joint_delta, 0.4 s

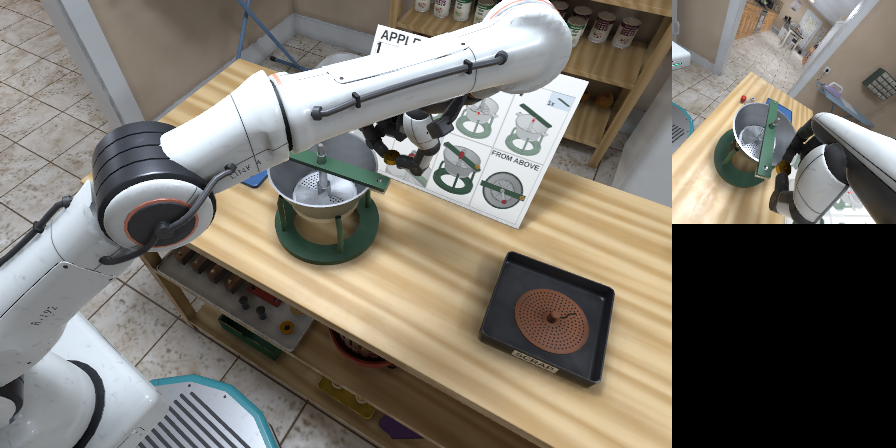R joints 29 50 39 -11 132 -157, 674 -201 218, 1 3 -100, 10 99 4, 8, tips 24 45 154, 25 85 156, 9 64 89, -14 60 80, -31 59 73. Torso joints 462. Base. Camera 212 -464 729, 46 40 -79, 62 -79 -3

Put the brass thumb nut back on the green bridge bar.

R487513494434568401492t501513495i502487494m500499500r500500500l501500501 B500500500
